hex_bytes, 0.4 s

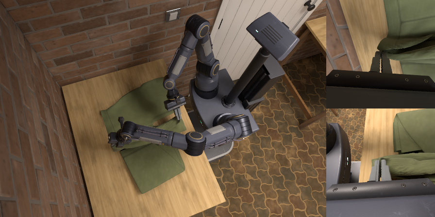R 170 1316 502, 29 74 -61, -90 0 -44, 4. L -187 1329 344, -42 90 -7, 90 43 7, 3. Base. Camera 1448, 6 92 39, 100 -6 0

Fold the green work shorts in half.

6017E862F8DF8016D9F9D98A75F7E68BA86BA14FF3800800800
